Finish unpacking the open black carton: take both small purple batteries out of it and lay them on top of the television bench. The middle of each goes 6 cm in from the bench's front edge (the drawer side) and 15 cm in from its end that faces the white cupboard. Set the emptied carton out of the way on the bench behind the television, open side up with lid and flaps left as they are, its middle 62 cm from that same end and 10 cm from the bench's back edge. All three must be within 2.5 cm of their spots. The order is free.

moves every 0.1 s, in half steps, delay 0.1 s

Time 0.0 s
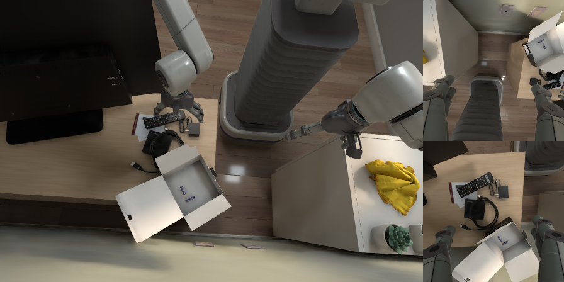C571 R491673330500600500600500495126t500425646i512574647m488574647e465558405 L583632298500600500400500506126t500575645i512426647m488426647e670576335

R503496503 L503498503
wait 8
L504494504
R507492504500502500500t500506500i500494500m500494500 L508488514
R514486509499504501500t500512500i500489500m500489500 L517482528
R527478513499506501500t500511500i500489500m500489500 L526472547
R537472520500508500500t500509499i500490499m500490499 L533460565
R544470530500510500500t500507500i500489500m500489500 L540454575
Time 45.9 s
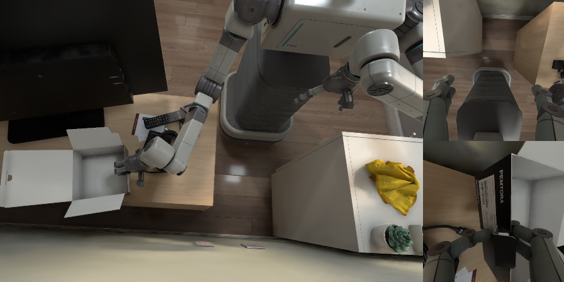C571 R437717292440580492421440489004t500487629i512507631m488507630e515700374 L603654337500600500400500505126t500575645i512426647m488426647e689627317

R401504502500514503500
R401504502500514503500
R399502504498514504500
R404502503498512504500
R411504501498512504500
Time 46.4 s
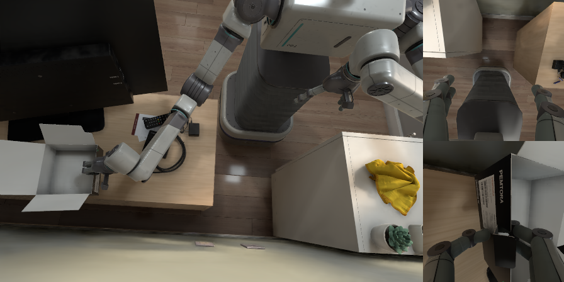C571 R409720292438579500421438499004t500487629i512507631m488507630e502688365 L603654337500600500400500505126t500575645i512426647m488426647e689628317

R419508502497512503500
R442520502499508501500
R465530503500504503500
R486534502
R497528503
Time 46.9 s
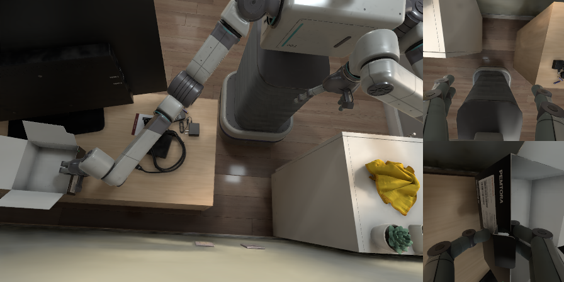C571 R392726292438578505422437505004t500487629i512507631m488507630e495676358 L603654337500600500400500505126t500575645i512426647m488426647e689628317

R503520503
R503516503t500503500m500496497
hold
R503498503
hold
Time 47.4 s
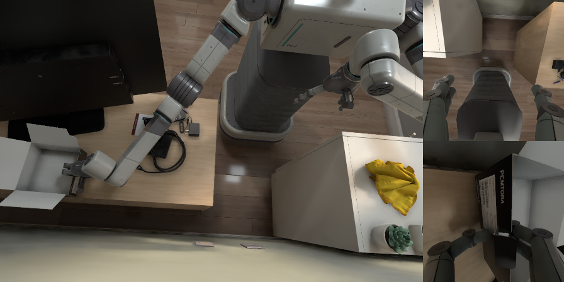C571 R392731292437578504423437505004t500487629i512507631m488507630e495675358 L603654338500600500400500505126t500575645i512426647m488426647e689627317

hold
R500498503499500493500
R498498504499500487500t500502500m500497498
Rt500501500i500499499m500499499
R503498503500500497500t500499500i500501500m500501500
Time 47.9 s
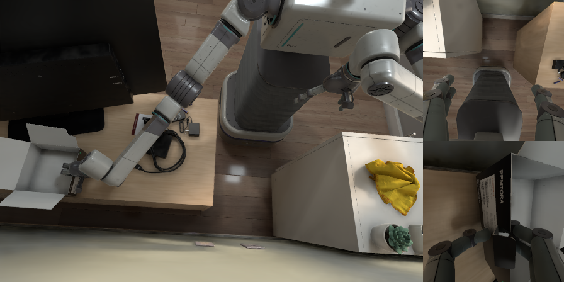C571 R391731292442581504419442506003t500487629i512507631m488508630e494672356 L603654337500600500400500505126t500575645i512426647m488426647e689627317

Rt500498500i500501500m500501500
Rt500497500i500502500m500502500
Rt500497500i500502500m500502500
Rt500494500i500507500m500507500
Rt500493500i500510500m500509500
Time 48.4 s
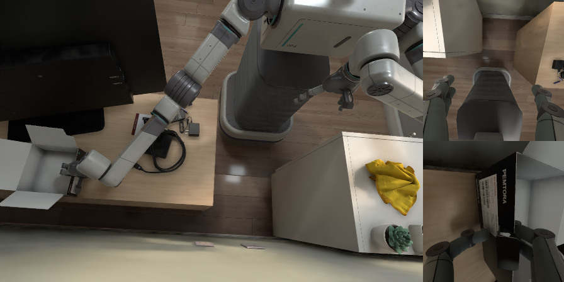C571 R391732292442581504419442506009t500484629i512510631m488510631e494672356 L603654337500600500400500505126t500575645i512426647m488426647e689628317

Rt500496500m500508500
hold
hold
hold
R506490503t500499500i500502500m500502500
R510478505t500493501i500507500m500507500
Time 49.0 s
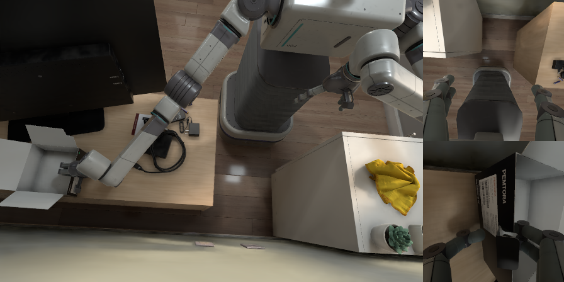C571 R391732292442581504419442506024t500479629i512520631m488519631e494672356 L603654337500600500400500505126t500575645i512426647m488426647e689628317

R514462503t500488501i500512500m500512500
R516446502
R520434501
R540430501
R562434499
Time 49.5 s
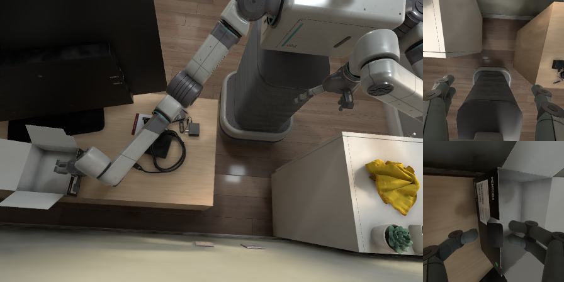C571 R395720292442581503419442506047t500467630i512531631m488531631e497678359 L603654337500600500400500505126t500575645i512426647m488426647e689627317

R582450497
R589460496e535536511
R577472497
R550480500
R527490499
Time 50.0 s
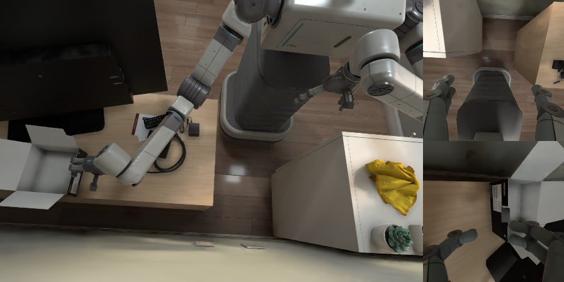C571 R415710291442581503419442506048t500467630i512532631m488532631e505687362 L603654337500600500400500505126t500575645i512426647m488426647e689627317

hold
R501496501
hold
hold
hold
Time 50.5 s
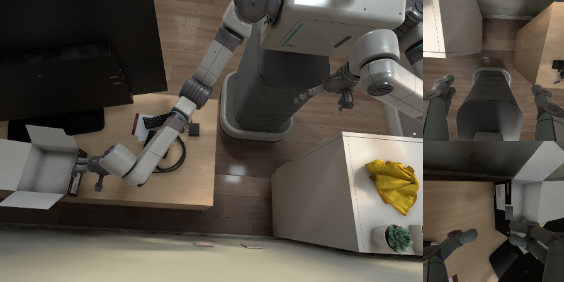C571 R416709291442581504419442506048t500467630i512532631m488532631e505687362 L603654337500600500400500505126t500575645i512426647m488426647e689627317

hold
hold
hold
hold
hold
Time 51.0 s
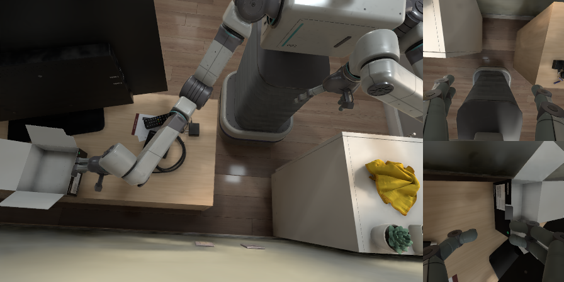C571 R416709291442581504419442505048t500467630i512532631m488532631e505687362 L603654337500600500400500505126t500575645i512426647m488426647e689627317

done
